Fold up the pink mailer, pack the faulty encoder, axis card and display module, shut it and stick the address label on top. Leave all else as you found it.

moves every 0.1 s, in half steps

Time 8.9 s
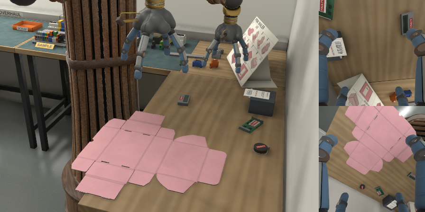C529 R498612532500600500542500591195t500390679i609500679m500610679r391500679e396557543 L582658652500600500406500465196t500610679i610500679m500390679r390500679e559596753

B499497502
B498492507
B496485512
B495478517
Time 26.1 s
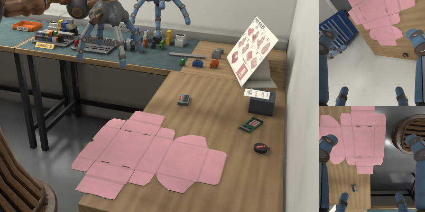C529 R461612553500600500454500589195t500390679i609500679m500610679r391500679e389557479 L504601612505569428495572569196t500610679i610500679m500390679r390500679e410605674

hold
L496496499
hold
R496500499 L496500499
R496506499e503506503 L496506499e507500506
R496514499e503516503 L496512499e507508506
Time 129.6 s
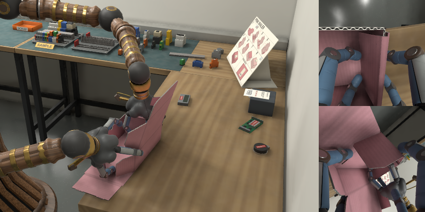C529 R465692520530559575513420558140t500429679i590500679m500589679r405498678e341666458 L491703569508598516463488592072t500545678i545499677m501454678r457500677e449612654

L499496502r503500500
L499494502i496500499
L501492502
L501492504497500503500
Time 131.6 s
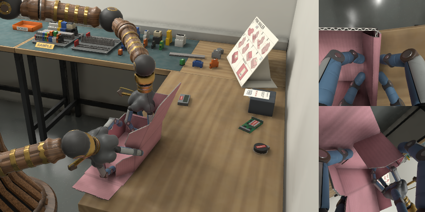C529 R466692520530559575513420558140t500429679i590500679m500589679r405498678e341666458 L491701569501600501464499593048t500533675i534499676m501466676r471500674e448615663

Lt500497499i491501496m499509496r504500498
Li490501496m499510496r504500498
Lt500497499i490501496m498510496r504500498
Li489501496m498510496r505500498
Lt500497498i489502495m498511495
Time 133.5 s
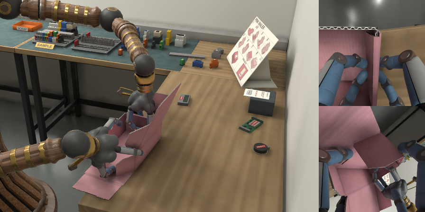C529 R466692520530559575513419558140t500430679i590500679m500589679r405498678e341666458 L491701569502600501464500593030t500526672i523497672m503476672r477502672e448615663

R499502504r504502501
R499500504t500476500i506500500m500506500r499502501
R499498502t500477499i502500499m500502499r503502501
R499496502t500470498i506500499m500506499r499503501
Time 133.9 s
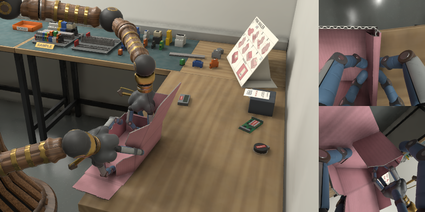C529 R466691521530558576513419557147t500426680i593500679m500593679r403498678e342666458 L491701569501600501464499593029t500525672i523497672m503477672r478502671e448615663

R500498500t500470497i501500500m500501500r504503502 Lt500492497i486503494m497514494r514498494
R500496500t500465495i506500500m500506500r498504501
R495494488t500465494i499500500m500499500r505504501
R484486454t500458491i504500500m500505500r499505501 Lm497510495
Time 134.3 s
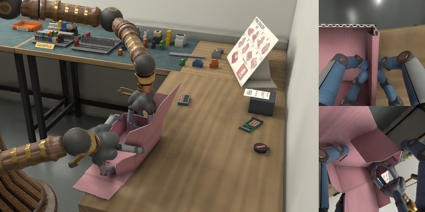C529 R466688520529558576513419557161t500416680i597500679m500597679r401498679e342665458 L491701569501600501464499593022t500522672i519497671m503481671r481502671e448615663

R473478420t500464492i501500500m500501500r503505501e480480476 Lt500495498
R466474405t500468491i507500500m500507500r498504501e475476470
R467476416496502501500t500473491i511500500m500510500r491500500e476476473 Lr510499494
R474482453487508509500t500480493m500510500r489498500 Li492502496
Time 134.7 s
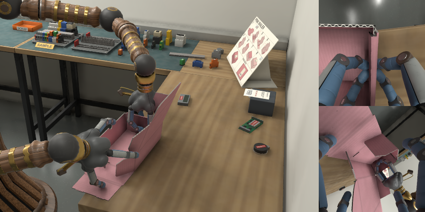C529 R460683503530559575513420558195t500385674i603500679m500603679r398503679e336661452 L491701569501600502464499593020t500521672i518498670m502482671r482502671e448615663

R479486492479514515500t500490498 Lm498508496
R483490516477518516500t500505504r498498500
R483490522474518518500t500514508 Lr509498495
R483490524474518520500t500514507
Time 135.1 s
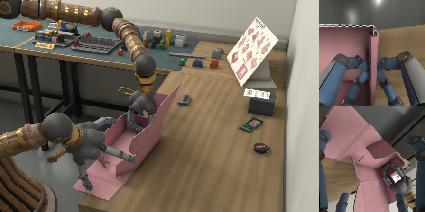C529 R456682503530574560530433568195t500381675i609500679m500609679r391500679e334654447 L491701569501600502464499593019t500521672i518498671m502482671r482503671e449615663

R485490525474520520500t500509504 Lm498507496
R487492525476520518500e531448484
R487492525476518518500
R485492525474518518500t500501500 Lt500495497
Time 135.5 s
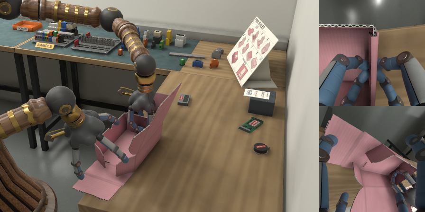C529 R453681507526588540549452573195t500390679i609500679m500609679r391500679e340643443 L491701569501600502464499593019t500521672i518498671m502482671r482503671e449615663

R487492523474518518500
R487494525474518520500
R487492525474518520500
R487492525474518520500
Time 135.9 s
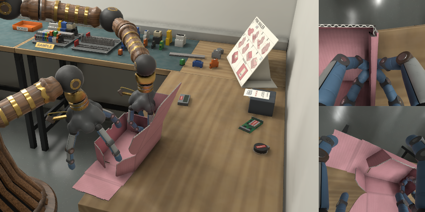C529 R450680511517597518565475572195t500391679i609500679m500609679r391500679e351632444 L491701569501600502464499593019t500521672i518498671m502482671r482503671e449615663

R486494527476518518500
R488496536479518517500
R488498551482518514500e567468535
R491500576490518507500e563484540
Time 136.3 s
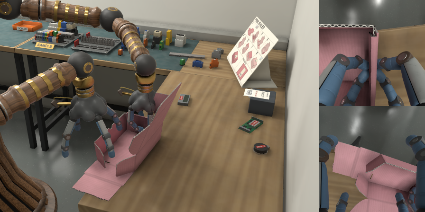C529 R447679518507600501577494564195t500391679i609500679m500609679r391500679e365623450 L491701569501600502464499593019t500521672i518498671m502482671r482503671e449615663

R494502598497516503500e563502549
R493506608500516500500e562512555
R492504595500514500500 Lm498507497
R493502554
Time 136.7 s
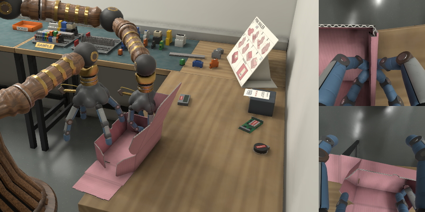C529 R446680539505600498584497554195t500391679i609500679m500609679r391500679e377624461 L491701569501600502464499593019t500521671i518498671m502482671r482503671e448615663

R498500516
hold
hold
L498498499
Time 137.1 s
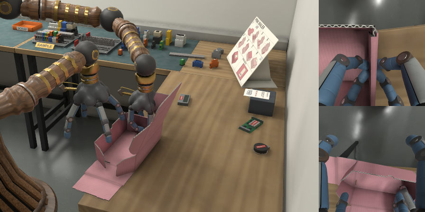C529 R446680541505600498584497553195t500391679i609500679m500609679r391500679e378625462 L491701569501600502464499593019t500521671i517498671m502482671r482503671e448615663

R498500501
R497530503
R498576508500502500500
R498604508e492552512
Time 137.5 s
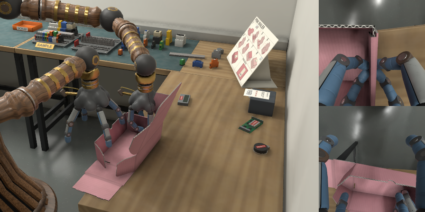C529 R446688542505600498585497553195t500391679i609500679m500609679r391500679e377630463 L491701569501600502464499593019t500521671i517498671m502482671r482503671e448615663

R498606506e489552511 Lr510497494
R507576519e504538522
R517540544e527520537
R522512554
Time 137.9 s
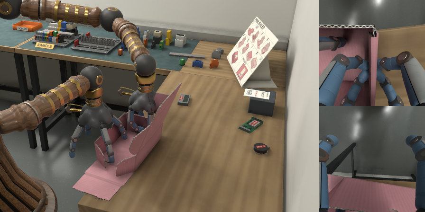C529 R448705547505600499585497553195t500391679i609500679m500609679r391500679e379637467 L491701569501600502464499593019t500521671i517498671m502482671r482502671e448615663

R521504552 Lt500492497i490503496m498510496r513497494
R519502545 Lt499491496
R515502537 Lm498510495r513498493
R510508525 Lt499492496i490502495m498510495r513498493
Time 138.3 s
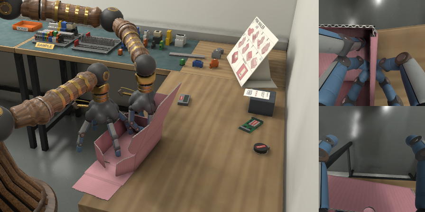C529 R453706557506600499585496553195t500391679i609500679m499609679r391500679e385638475 L492701570501600502464499593015t500518672i516498671m502484671r484502671e449615663

R504516516m502500500
R500516508 Lt499491496i489502495m499511495r513498493
R496512505m503500500 Lr513498492
Lt499491495
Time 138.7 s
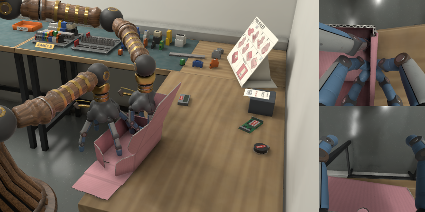C529 R454707559508600499585494552195t500391679i609500679m498609679r388498678e385639476 L492702570502600502464499593013t500517672i514498672m502485672r485502671e448616663

R498510501m504500500r503502501 Lt499491495m498511494r513498492
Rr504503501 Lt499492495i491502494m498509494r512498493
Rm505501500 Lt500496498i496501497m499504497r505499497
Rr504503502 L497492497t500501500i501500500m500499500r499500500
Rr504503502 L498488499498500501500
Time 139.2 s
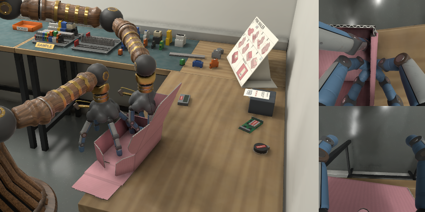C529 R454707558509600498585493552195t500391679i609500679m499609679r389499678e385639476 L492701570501600501464499593015t500519673i515497672m503484673r484503672e448615663

Rr505503502 L500486500495502503500t500502500i502500500m500499500r498499500
Rm505501500r505503502 L499486502495502503500t500501500i502500500m500498500r498499500
Rr505503502 L501488502495502503500t500503499i504500500m500496500r496499500
Rr505503502 L503468503493502504500t500515503i516501504m499484504r483498504e502484507
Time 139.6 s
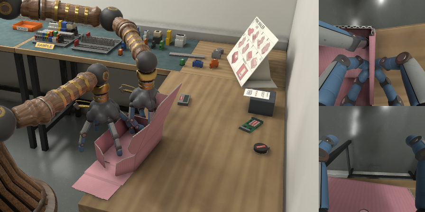C529 R454707558509600498586494551195t500391679i609500679m500610679r389500678e385639476 L492698570499600497466503594021t500522673i518498672m503481673r481503672e448616665

Rm505500500 L507438506492502506500t500524504i522502505m498478505r476498505
Rr505503502 L511426513490502506500t500519504i521502505m498479505r479498505
Rr506503502 L512432518490500506500t500509502i514501503m498486503r487499503
Rr506502502 L514462525492500506500t500502502
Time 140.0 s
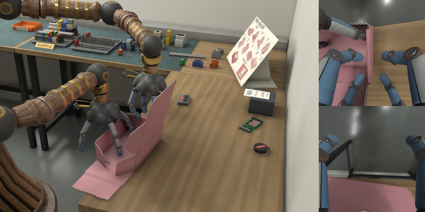C529 R454707558508600498586494551195t500391679i609500679m500610678r390501678e386639476 L494684572496599490466508594064t500543678i541499678m500459678r458501678e448610671

L515494529493500504500i504501501m499496501
Rm504499500 L510518524r498500501
Rm504498501 L503524511e498512501
L499522502e500508492
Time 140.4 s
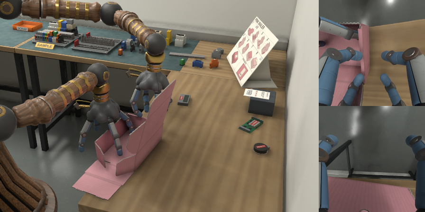C529 R454707558508600498586494551195t500391679i609500679m500611678r390501678e386639477 L496686576494599487466511594067t500543679i543500678m500457678r456501679e447612675

L499528502i501500501e501512488
Rr506501503 L499530502m500499501
Rm504497501 L499530502m500498501
Rm504496501r507500503
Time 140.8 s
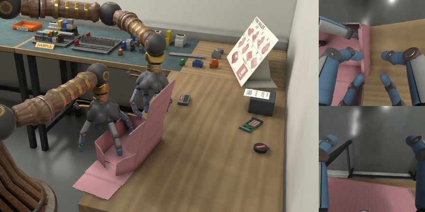C529 R454707559508600498586494552195t500391679i609500679m500611678r390501679e386639477 L496686576494599485466512593067t500543679i543500677m500457678r456501679e447613676

Li502500503m500498502
Rr507500502
Rm504496502
Rr507500502 Li502499504m500497502
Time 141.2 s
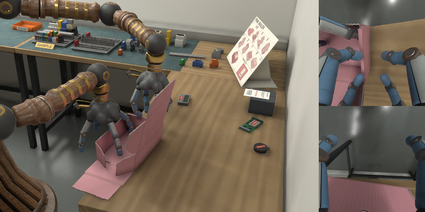C529 R454707559508600498585494552195t500391679i609500679m500610678r390500679e386639477 L496686576494599485466513593067t500543679i543500677m500457678r456501679e447613676

L498520501
Rr508500503 L497508503
Rm504495502 L496500507m500497502
L493496510i503501502
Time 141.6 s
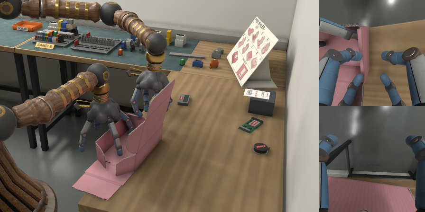C529 R454707558509600498585494552195t500391679i609500679m501609679r391499679e386639477 L496686577494599486466511594069t500543679i543498680m500455680r456501679e447612676

L490500512
Rt500501500i499500500m502496501r506501502 L491508510i502503501m500501500
R494502500m500497500r504501501 L492516506m500502499
R493492494t500501500i499500500 L495526505i502504500m500502498
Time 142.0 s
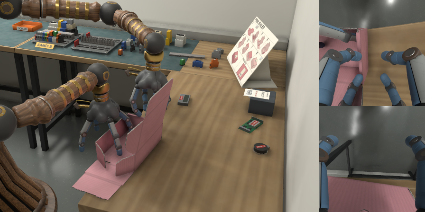C529 R454707558508600498585494552195t500392679i608500679m501609679r392500679e386639477 L495686578494599486466511593070t500543679i543497680m499454680r456501679e447612678

R494482484502500507500t500501501i498500501m500497501r502500501 L495528505m500503498
R493476471t500508502i489500503m499490503r510500503e493484481 Li503506501m501503499
R491476466t500514503i479500505m499480505r519500504 Li504506502m501503500
R492474462t500520504i470500505m499471506r529500505 Li505506502
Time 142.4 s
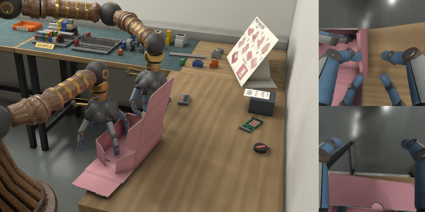C529 R452702553506600499585496552173t500402681i595500682m500595682r405500683e384636473 L495686578494599485466512593069t500543679i542498678m499455678r456501679e446614679

R495466465t500497498i505500497m500504497r494500497 Li505507503
R496456468t500494497i509500496m500510496r490500496 Lm502503501
R497450472t500493496i512500495m500513495r487500495 Li505507503
R497448472t500503498m500503497e497470482 Li506507503
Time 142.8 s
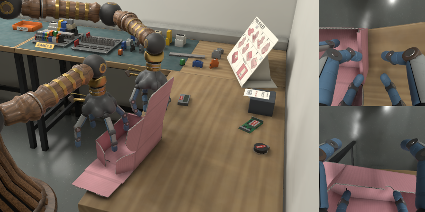C529 R451693546505600499585496552178t500401679i597500679m500598680r402500680e381632468 L495686578494599485466512593068t500543679i542499678m499456678r456501679e446614679

R498450470t500505500i498500499m500499499r501500499e497468482
R500454471t500505500i497500499m500497499r503500499 Li506507504m502502501
R501466465498504499500t500505500i495500500m500495500r504500500 Li507508504
R505480460498508499500i495500500r504500500
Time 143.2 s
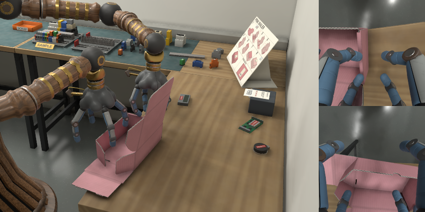C529 R452684538506600498586496550167t500407679i593500679m500594679r405500679e379626463 L495686578494599485465512593068t500543679i542499678m499456679r456501679e446614679

R507490458500512500500i495500500m500495500r505500500 Lm503502501
R508494457499512498500t500501500i496500500m500495500 Li508508504
R508496455499512498500t500501500i495500500m500495500r504500500
R508496455499512498500t500503500i496500500m500495500r505500500e484492483
